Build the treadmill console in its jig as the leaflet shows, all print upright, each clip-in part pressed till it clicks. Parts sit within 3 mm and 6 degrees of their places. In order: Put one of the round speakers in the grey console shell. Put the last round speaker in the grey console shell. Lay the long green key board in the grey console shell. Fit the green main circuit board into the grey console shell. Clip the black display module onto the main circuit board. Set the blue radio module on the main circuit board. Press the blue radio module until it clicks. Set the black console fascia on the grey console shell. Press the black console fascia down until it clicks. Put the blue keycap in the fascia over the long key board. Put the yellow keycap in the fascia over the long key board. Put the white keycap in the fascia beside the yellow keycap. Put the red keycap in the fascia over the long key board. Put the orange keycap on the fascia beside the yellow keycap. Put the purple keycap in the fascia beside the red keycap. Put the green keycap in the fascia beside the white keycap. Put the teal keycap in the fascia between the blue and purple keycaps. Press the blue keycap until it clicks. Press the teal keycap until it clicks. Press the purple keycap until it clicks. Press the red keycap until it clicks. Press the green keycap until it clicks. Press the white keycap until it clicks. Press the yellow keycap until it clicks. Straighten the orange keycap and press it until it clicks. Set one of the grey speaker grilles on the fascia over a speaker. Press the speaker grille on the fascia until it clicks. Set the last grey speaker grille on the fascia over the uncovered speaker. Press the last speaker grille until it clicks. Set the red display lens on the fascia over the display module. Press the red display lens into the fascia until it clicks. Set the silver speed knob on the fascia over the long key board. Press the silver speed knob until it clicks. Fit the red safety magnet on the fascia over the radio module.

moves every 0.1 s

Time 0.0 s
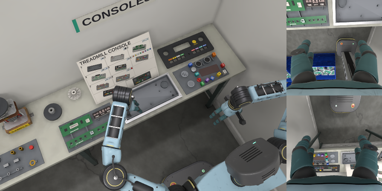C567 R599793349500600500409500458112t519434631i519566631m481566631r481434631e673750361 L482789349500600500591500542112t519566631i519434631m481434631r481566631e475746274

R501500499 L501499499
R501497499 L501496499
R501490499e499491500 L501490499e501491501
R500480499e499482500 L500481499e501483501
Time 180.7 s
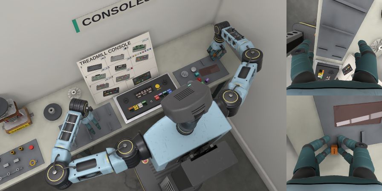C567 R613849464506598480404500473017t519483631i519517631m481517631r481483631e630767407 L430826351500600500431500573112t519566631i519434631m481434631r481566631e422760275

Rt500501500i500499500m500498500r500502500
Rt500509496i500486494m500485494r500515494
Rt500515492i500477487m500472485r500528485
R500497499t500519490i500471482m500466480r500533480
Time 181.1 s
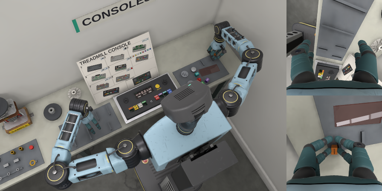C567 R613849464506598480404500473000t519492627i519505626m481514630r481486630e630767407 L430826351500600500431500573112t519566631i519434631m481434631r481566631e422760275

R500485499t500512494i500482489m500470483r500530483
R499471498t500505498i500491495m500478489r500522489
R496458495500502501500t500499501i500501500m500487495r500513495e512484494
R488454490500504501500t500492503i500510504m500497499r500503499e512482494
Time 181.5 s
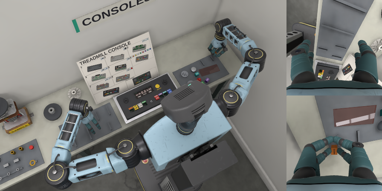C567 R613841464505598480404500474000t519492627i519504626m481514630r481486630e633764405 L430826351500600500431500573112t519566631i519434631m481434631r481566631e422760275

R470463478500509500500m500497499
R452476465499514500500
R438488455499519500500t500504499i500495498m500488495r500513495
R432493450499521500500t500513494i500482490m500476488r500524488
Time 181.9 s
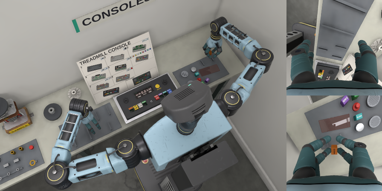C567 R599831455503598480401500488010t519486630i519511629m481515631r481485631e637760402 L430826351500600500431500573112t519566631i519434631m481434631r481566631e422760275

R431495448499521501500t500521489i500470481m500465479r500535479
R430496448499521501500t500516491i500477485m500466480r500533480
R430496448499521501500t500508496i500488493m500474486r500526486e488500510
R430496448499522501500t500502499i500497498m500483492r500517492e482499514
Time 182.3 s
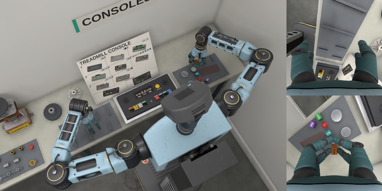C567 R574829437498598480401501513000t519492627i519503625m481514630r481486630e636760403 L430826351500600500431500573112t519566631i519434631m481434631r481566631e422760275

R430496447499522501500t500495502i500506502m500492497r500508497e477497517
R430496447499522501500t500492503i500511504m500497499r500503499
R430496447499521501500m500497499
R430496448499521502500t500503499i500497499m500486495r500514495
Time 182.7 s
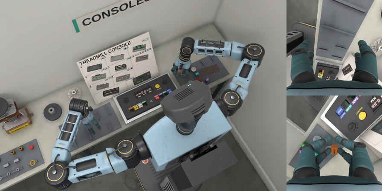C567 R550828420493598482408501538009t519486629i519511628m481515631r481485630e626760410 L430826351500600500431500573112t519566631i519434631m481434631r481566631e422760275

R430496448499521502500t500515493i500480489m500473486r500527486
R429496448499521502500t500524487i500467477m500461474r500539474e442501520
R429496447499521501500t500518489i500474481m500462474r500538474
R430496447500521501500t500511494i500484489m500469481r500531481
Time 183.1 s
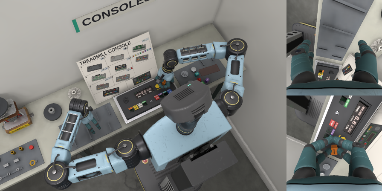C567 R525827403489598484420501560000t519493626i519503624m481514630r481486630e607760417 L430826351500600500431500573112t519566631i519434631m481434631r481566631e422760275

R430496447500522501500t500504498i500492496m500477488r500523488
R430496447500522502500t500498501i500501501m500486494r500514494e424504498
R431496448499521502500t500492503i500511504m500496498r500504498e424501491
R434497450499520502500t500491503i500512504m500497499r500503499
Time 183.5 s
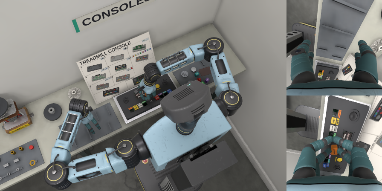C567 R501825385485598488438500578000t519490628i519505626m481515630r481485630e581761417 L429826351500600500431500573112t519566631i519434631m481434631r481566631e422760275

R443504456499517502500t500497501i500505502m500492497r500508497
R454513464500514502500t500510496i500487494m500478490r500522490
R471524476500509502500t500522489i500470481m500464478r500536478
R485531486500505501500t500527483i500464470m500456465r500544465
